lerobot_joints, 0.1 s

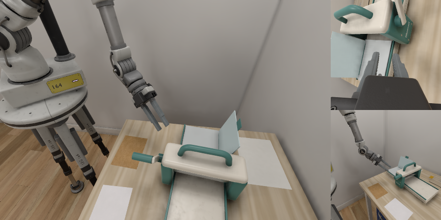R joints -60 47 -13 123 46 -36 59, 460 307 147, 77 9 -63, -49 -56 -67, 26. Torso joints 350. Camera 782 88 550, -61 45 -65, 60 80 -1
{"j1.pos": -60.3, "j2.pos": 47.3, "j3.pos": -13.5, "j4.pos": 123.0, "j5.pos": 45.7, "j6.pos": -36.2, "j7.pos": 59.2, "grip.pos": 32, "t1.pos": 350.0}

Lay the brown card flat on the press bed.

{"j1.pos": -59.9, "j2.pos": 49.3, "j3.pos": -10.9, "j4.pos": 125.3, "j5.pos": 50.8, "j6.pos": -41.4, "j7.pos": 67.3, "grip.pos": 32, "t1.pos": 349.9}
